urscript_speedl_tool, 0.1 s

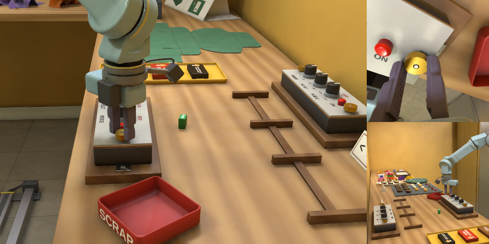R -83 318 647, 0 100 1, 74 0 -67, 25. Camera 398, 1 42 91, 100 -3 0

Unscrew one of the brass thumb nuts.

speedl(in_tool([0.033, -0.010, 0.000, 0.00, -0.01, -2.22]), a=5)
rq_move(203)
